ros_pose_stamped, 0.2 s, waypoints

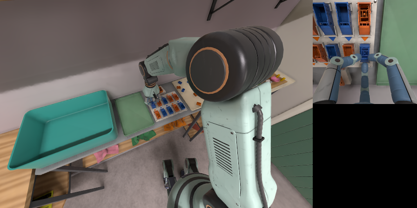R 443 211 43, -3 -2 -100, 18 98 -2, 18, tips 0 -18 146, 15 9 145, -14 7 144. Camera 50 206 592, 56 -3 -83, -6 -100 0
pose: {position: {x: 0.4434, y: 0.2108, z: 0.0432}, orientation: {x: -0.093, y: -0.996, z: 0.011, w: 0.015}}
gripper: {position: 0.0179}
thumb: {thumb_x: 0.0000, thumb_y: -0.0181, thumb_z: 0.1458}
index: {index_x: 0.0146, index_y: 0.0091, index_z: 0.1454}
middle: {middle_x: -0.0136, middle_y: 0.0074, middle_z: 0.1443}

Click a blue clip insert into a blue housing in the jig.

pose: {position: {x: 0.4442, y: 0.2108, z: 0.0402}, orientation: {x: -0.092, y: -0.995, z: 0.011, w: 0.024}}
gripper: {position: 0.0153}
thumb: {thumb_x: 0.0000, thumb_y: -0.0168, thumb_z: 0.1453}
index: {index_x: 0.0130, index_y: 0.0074, index_z: 0.1440}
middle: {middle_x: -0.0130, middle_y: 0.0069, middle_z: 0.1443}
